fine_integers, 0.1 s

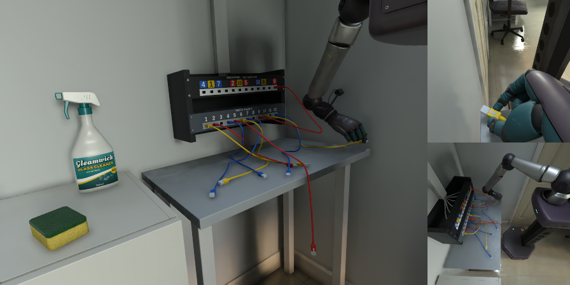R 368 -361 819, -21 -55 -80, -93 37 -1, 2, tips 16 35 123, 16 60 125, 7 45 62, -10 43 56, -22 42 51. Base. Camera -43 588 1031, 82 -53 -20, -56 -83 -8
36777,-36076,81907,14383,-21386,4868,226,1554,3541,12343,1557,6023,12496,661,4512,6245,-1047,4283,5584,-2197,4174,5097,0,0,0

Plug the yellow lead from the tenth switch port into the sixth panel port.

35400,-35018,83835,17080,-19643,5673,0,1648,4391,12129,1759,5020,12194,657,4520,6246,-1070,4317,5568,-2155,4171,5091,-3,-1,0
